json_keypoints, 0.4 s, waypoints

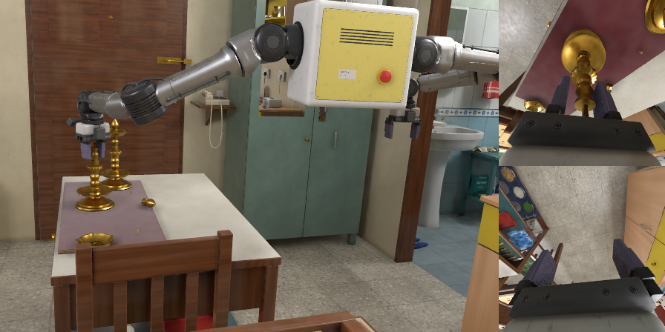R 260 -365 288, 0 0 -100, 0 -100 0, 94. L 344 714 191, 0 0 -100, 58 -82 0, 40. Base. Camera -1295 629 560, 94 -26 -23, -25 -97 6
{"right": {"points": [260.2, -365.1, 408.3, 260.0, -308.2, 288.3, 260.3, -422.2, 288.3]}, "left": {"points": [344.1, 714.5, 311.1, 361.4, 690.0, 191.2, 327.0, 738.8, 191.1]}, "base": [0.0, 0.0, 0.000]}

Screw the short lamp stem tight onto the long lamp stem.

{"right": {"points": [260.3, -365.2, 408.4, 260.1, -308.3, 288.3, 260.3, -422.3, 288.4]}, "left": {"points": [344.7, 713.2, 311.1, 374.5, 709.0, 191.2, 315.4, 717.2, 191.0]}}
